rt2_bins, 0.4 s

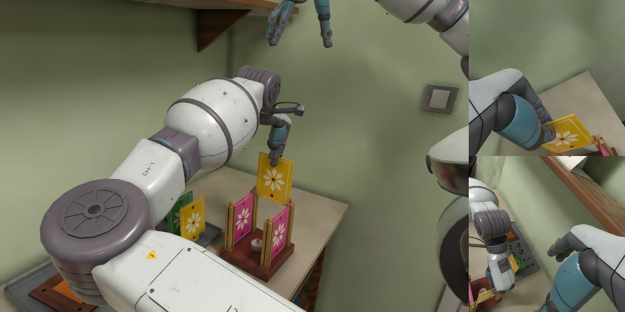R 598 -417 1397, 0 0 -100, 82 57 0, 119, tips 21 -14 152, 30 130 154, 6 130 155. L 601 -333 1091, 2 -9 -100, -14 99 -9, 0, tips 22 -47 153, 25 -64 155, 9 -56 79. Base. Camera 283 417 1411, 48 -80 -37, -85 -53 4

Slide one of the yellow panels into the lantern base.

0 128 128 128 128 128 128 0 128 128 128 128 128 128 128 128 128 128 129 105 128 128 128 255 128 128 128 128 128 128 128 128 128 128 128 128
